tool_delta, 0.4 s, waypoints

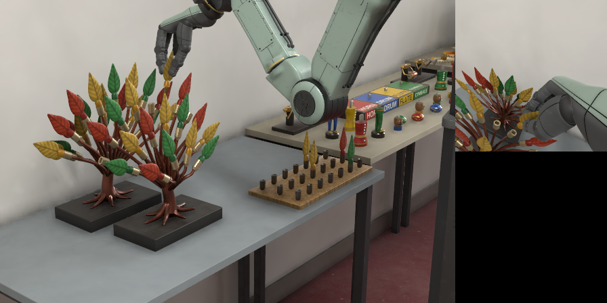R -141 403 1773, -22 96 -17, -76 -6 64, 1, tips 20 45 148, 31 66 150, 9 65 150, -13 52 67. Camera 780, 0 33 94, 100 1 0

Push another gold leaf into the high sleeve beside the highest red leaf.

R500497510502498497499t501509497i499495498m499496497r500500500
